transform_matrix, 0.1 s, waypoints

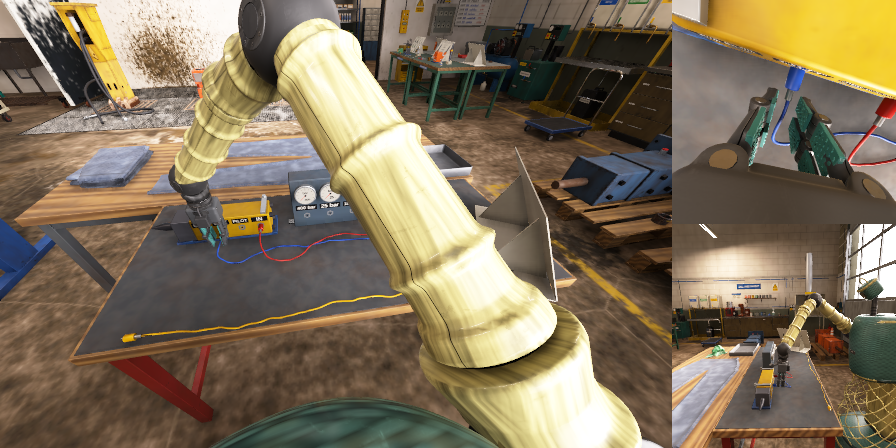R 801 136 68, 10 -1 -99, -18 -98 0, 26. Base. Head -20 41. Camera 130 -29 617, 71 -26 -65, -34 -94 0
matrix: 0.979 -0.177 0.103 0.801 -0.177 -0.984 -0.014 0.136 0.104 -0.004 -0.995 0.068; gripper: 0.026
base: 0.000 0.000 0.000
head: -0.346 0.708

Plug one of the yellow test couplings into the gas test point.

matrix: 0.990 -0.094 0.104 0.776 -0.094 -0.996 -0.004 0.148 0.104 -0.005 -0.995 0.097
head: -0.341 0.708
